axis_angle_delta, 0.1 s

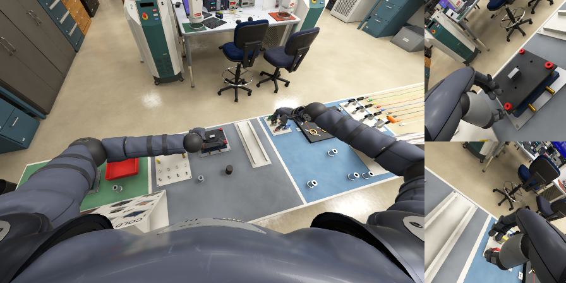R 576 -337 152, 0 0 -100, 97 24 0, 25, tips 15 27 125, 24 67 126, 6 66 125, -10 40 66, -22 39 60. L 494 50 109, 5 -1 -100, -100 2 -5, 21, tips 15 -29 124, 24 -65 125, 7 -65 126, -10 -40 63, -22 -41 56. Base. Head 0 59. Camera 118 -1 735, 52 0 -85, -1 -100 0

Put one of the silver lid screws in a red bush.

right gripper: 2.5; thumb: 0.0 0.0 0.0; middle: 0.0 0.0 0.0; ring: 0.0 0.0 0.0; little: 0.0 0.0 0.0
left position: 0.0 -0.1 0.1; rotation: 0.03 0.99 -0.11 0.1; thumb: 0.0 0.0 0.0; index: 0.0 0.0 0.0; middle: 0.0 0.0 0.0; ring: 0.0 0.0 0.3; little: 0.1 0.1 0.2
base: 0.0 0.0 0.0
